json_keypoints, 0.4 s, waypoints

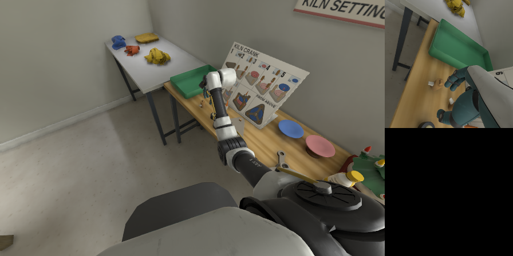R 619 -281 111, -1 0 -100, 100 5 -1, 47, tips 15 16 124, 24 78 126, 6 78 125, -10 40 66, -21 39 59. Base. Camera 65 -24 615, 59 -17 -79, -27 -96 0
{"arm": {"points": [619.3, -281.6, 231.5, 585.0, -282.6, 111.7, 652.2, -279.4, 111.3], "thumb": [15.2, 15.6, 124.1], "index": [23.9, 77.8, 125.5], "middle": [6.3, 78.1, 125.2], "ring": [-9.9, 40.1, 66.0], "little": [-21.0, 39.4, 59.5]}, "base": [0.0, 0.0, 0.000]}

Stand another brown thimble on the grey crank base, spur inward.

{"arm": {"points": [677.7, -272.3, 203.8, 643.3, -274.8, 83.9, 710.8, -269.7, 83.6], "thumb": [15.3, 15.3, 124.8], "index": [23.9, 78.0, 125.6], "middle": [6.3, 78.6, 125.2], "ring": [-9.9, 40.1, 66.2], "little": [-20.7, 39.4, 59.5]}, "base": [0.0, -0.1, 0.001]}
